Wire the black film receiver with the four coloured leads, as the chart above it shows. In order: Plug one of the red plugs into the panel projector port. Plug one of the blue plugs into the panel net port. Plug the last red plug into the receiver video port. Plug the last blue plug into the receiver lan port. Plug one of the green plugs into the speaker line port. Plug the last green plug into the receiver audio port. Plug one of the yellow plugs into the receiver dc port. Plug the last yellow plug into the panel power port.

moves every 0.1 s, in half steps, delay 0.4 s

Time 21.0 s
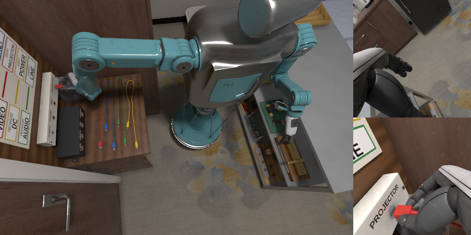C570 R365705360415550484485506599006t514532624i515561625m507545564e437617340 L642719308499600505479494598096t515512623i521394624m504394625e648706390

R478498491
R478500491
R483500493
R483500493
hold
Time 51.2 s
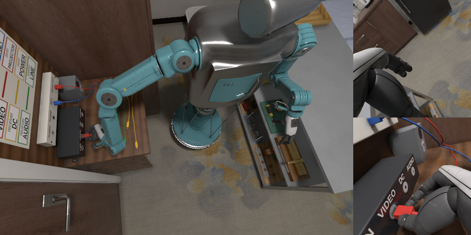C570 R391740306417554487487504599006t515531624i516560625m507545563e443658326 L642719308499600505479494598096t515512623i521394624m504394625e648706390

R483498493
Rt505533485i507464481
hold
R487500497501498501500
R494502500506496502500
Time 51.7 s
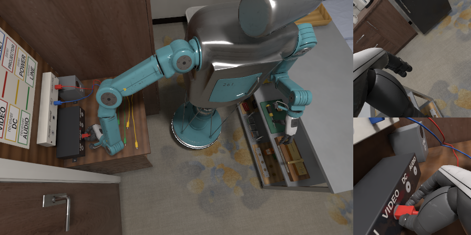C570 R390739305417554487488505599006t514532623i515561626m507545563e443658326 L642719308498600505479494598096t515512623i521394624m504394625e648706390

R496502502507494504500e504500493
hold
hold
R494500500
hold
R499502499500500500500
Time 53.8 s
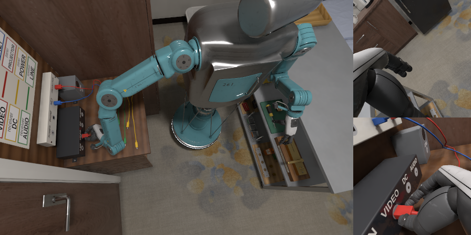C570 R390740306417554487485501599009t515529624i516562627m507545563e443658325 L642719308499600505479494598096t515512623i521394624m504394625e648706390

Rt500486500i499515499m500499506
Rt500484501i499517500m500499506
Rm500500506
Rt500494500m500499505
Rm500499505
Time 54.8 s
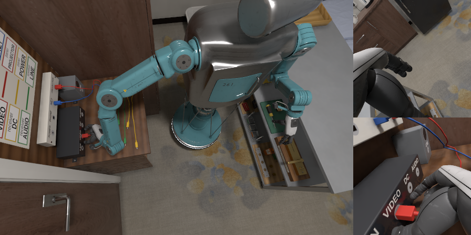C570 R390740306417554487485501599037t515511624i515583625m507543574e443658325 L641719308499600506479494598096t515512623i521394624m504394625e648706390

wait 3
R511492502
R526478504
R543464509500490500500
R558456513500474503500
R558460519500458503500
R546472517499448501500
R538482515499444501500
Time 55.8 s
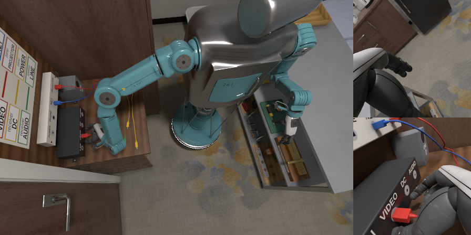C570 R395736306417554484482501598037t515511624i515583625m507543574e441654327 L641719308499600506479494598096t515512623i521394624m504394625e648706390

R536486513499442501500
R535486512500442500500
R532488512500442500500
R528496511499442501500
R522508509499442501500
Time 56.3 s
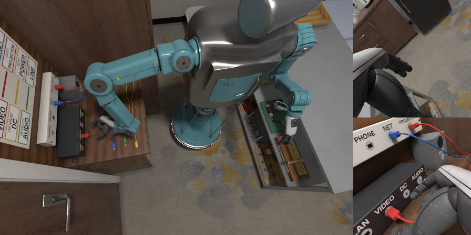C570 R407728309432552449441501580038t515510624i515583625m507544574e436642334 L641719308499600506479494598096t515512623i521394624m504394625e648706390

R519522506499442501500
R516530506499442501500
R513534506497442500500
R512534505497442500500
R511530502499448501500
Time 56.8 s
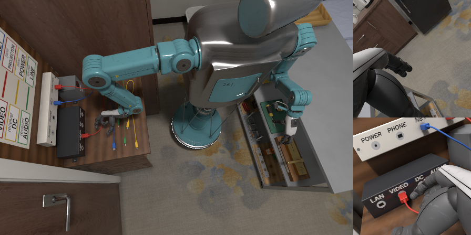C570 R416729310466551421408501540038t515510624i515583625m507544574e436640337 L641719308499600505479494598096t515512623i521394624m504394625e648706390

R510526501500454500500
R507520501500464500500
R506516502500472500500
R504510501499484501500
hold
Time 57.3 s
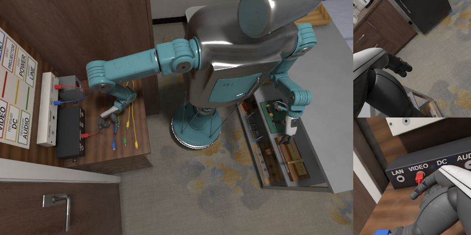C570 R420737311507550413400500492038t515510624i515583625m507544574e436649339 L641719308499600506479494598096t515512623i521394624m504394625e648706390

hold
R500500497t500501500i500499500
R502504489t500506500i500495500
R503508479
R506514466i500495500
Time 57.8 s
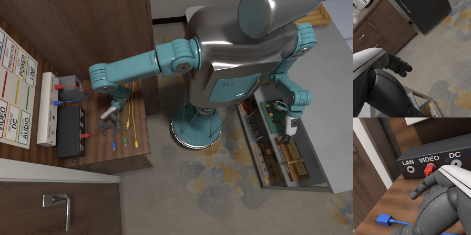C570 R422739311518549415402500479038t515510624i515583625m507544574e437652339 L641719308499600506479494598096t515512623i521394624m504394625e648706390

R510518458503500500500t500504500i500495500
R511520457i500495500
R509520463t500503500i500495500
R507520471t500503500i500495500
R504518480t500504500i500495500
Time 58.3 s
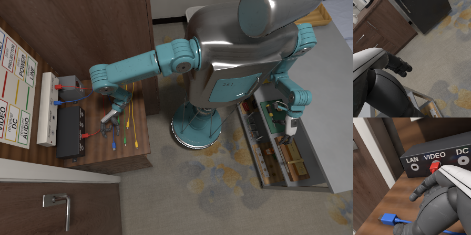C570 R423742305518550415402500479029t515516624i515577625m507544574e437653338 L641719308499600506479494598096t515512623i521394624m504394625e648706390

R503516487i500495500
R502514494t500504500i500495500
R500508497t500503500i500495500
Rt500504500i500495500
Ri500495500
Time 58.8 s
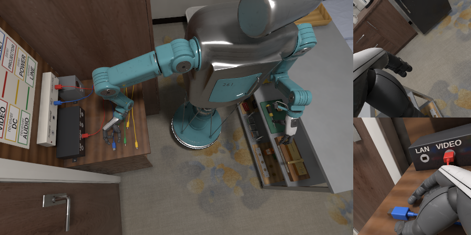C570 R425747298518550415402500479019t515521624i515569625m507544574e439656337 L641719308499600506479494598096t515512623i521394624m504394625e648706390

Rt499504500i500494500
Rt499504500i500494500
Rt500504500i501494500
Rt500504500i501493500
Rt499504500i501493500
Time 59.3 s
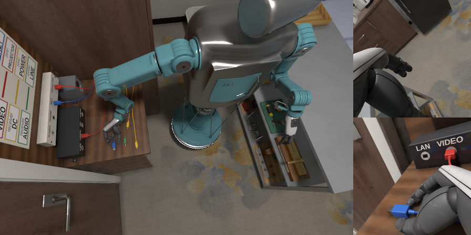C570 R425748297518550415402500479013t516525624i515563626m507544574e439657337 L641719308499600505479494598096t515512623i521394624m504394625e648706390

Rt499502500i500496499
Rt500506499i501493497m500500499
Rt500510497i502490495m500500497
Rt500512496i502491495
Rm500500497
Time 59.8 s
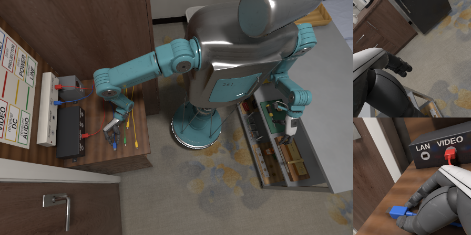C570 R425748298518550415402500479007t516528625i516557627m507544574e439657337 L641719308499600505479494598096t515512623i521394624m504394625e648706390

Rt500507498i501494497m500500497
Rt499503500i500496499m500500497
Rm500500497
Rt499504499m500500497
hold
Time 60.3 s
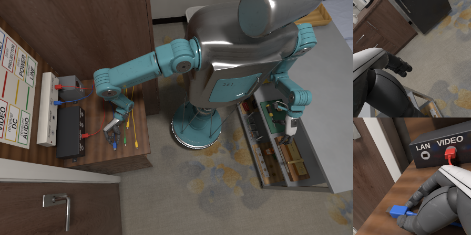C570 R425748297518550415402500479006t516529624i516557625m507544570e439657337 L641719308499600506479494598096t515512623i521394624m504394625e648706390

R500498500
R501486501500506500500
R503470500500514500500
R501452499500524500500
R500446497500534500500
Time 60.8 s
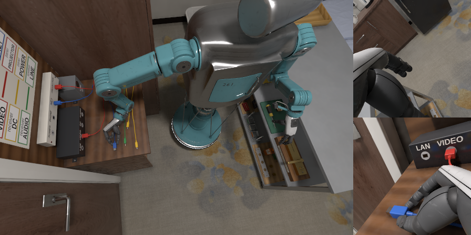C570 R425748298518550416402500479007t516529624i516557626m507544567e439657337 L641719308499600506479494598096t515512623i521394624m504394625e648706390

R493462496500546500500
R490484494499556501500t501505499i501494498
R487498494499560501500t501506499i501493498
R485502492500560500500t501505499i501495498
R484502491500560500500t501506499i501494498
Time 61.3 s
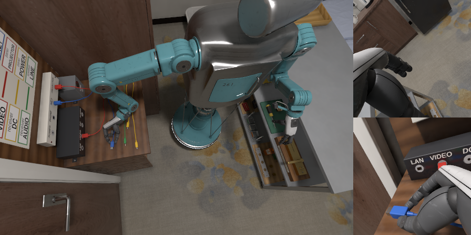C570 R423737297492551414400500510007t515529624i516557626m507544566e437648336 L641719308499600505479494598096t515512623i521394624m504394625e648706390

R485504490500560500500t501507498i501493497m500501499
R485504490500560500500t501508498i501492497m500501498e516526469
R482504490500560500500t501509498i501491497m500501497
R481502488500562500500t501508498i501492498
R482502490500562500500t501507498i501493498
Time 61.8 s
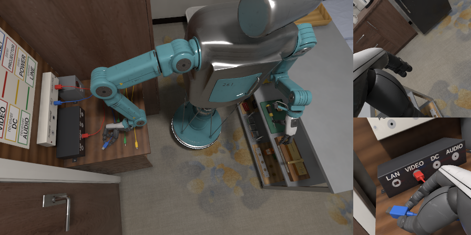C570 R418738296448550431420500560006t515529624i516557625m507544566e439653332 L641719308499600506479494598096t515512623i521394624m504394625e648706390

R481502488500558500500t501506499i501494498
R474504487501552499500t501504499i501495498m500499501
R461508487501538499500m500499502
R450510488500524500500i501496499m500499503
R453510490t501505499i501495499
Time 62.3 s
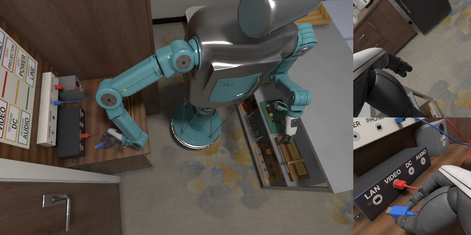C570 R411738294420550467462500593007t516529624i516557626m507545563e444659324 L641719308499600506479494598096t515512623i521394624m504394625e648706390

R464506492t501506499i501494498m500500501
R481504497t501507499i501492498m500501499
Rt500504499i500495498
R500500500
Rm500499501
